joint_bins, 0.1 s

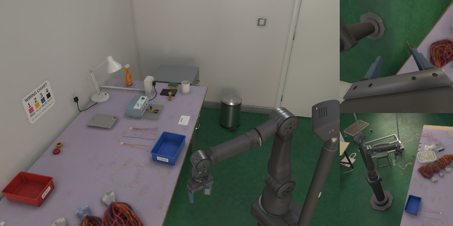R joints -79 13 86 0 81 82, 103 447 1118, 0 0 -100, 4 100 0, 82. Camera -629 969 2200, 73 -39 -56, -50 -87 -5

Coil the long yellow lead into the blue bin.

134 134 129 128 122 128 98
